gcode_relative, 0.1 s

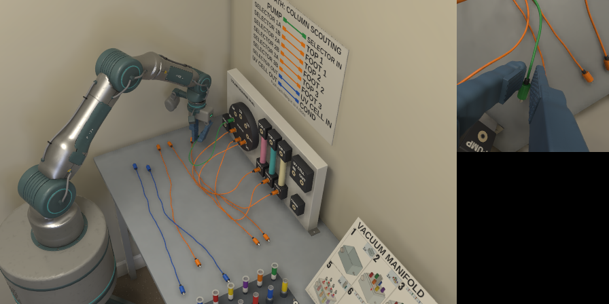R 632 114 89, -9 -4 -100, -41 91 0, 11. Base. Camera -201 -1169 1451, 44 58 -69, 79 -61 0

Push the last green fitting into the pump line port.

G91 G1 X6.9 Y4.2 Z0.8 A0.0 B-0.6 C-4.0 S1.4
